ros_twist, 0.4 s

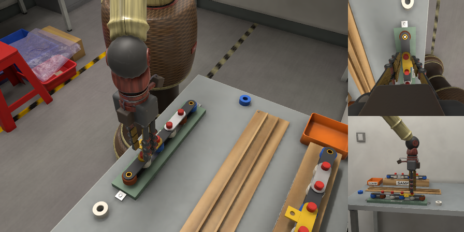R 267 -615 875, 1 0 -100, -98 20 -1, 34. Base. Camera 531 -1027 1481, -27 64 -72, 93 37 -1

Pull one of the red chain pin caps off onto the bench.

twist: {linear: {x: 0.000, y: 0.000, z: -0.039}, angular: {x: 0.00, y: 0.01, z: 0.01}}
gripper: {position: 0.034}
cmd_vel: {linear: {x: 0.000, y: 0.000}, angular: {z: 0.000}}
